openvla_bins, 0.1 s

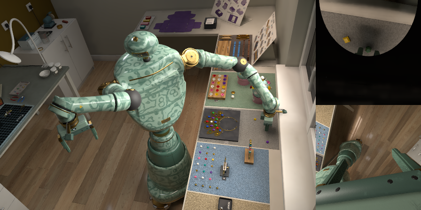R -313 156 1106, 16 71 68, -89 41 -21, 110. L 689 140 1691, 16 71 68, -34 69 -64, 27. Base. Camera 1397, -16 -71 -68

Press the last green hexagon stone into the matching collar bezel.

128 128 128 128 128 128 255 128 129 129 128 129 129 62 128 128 128
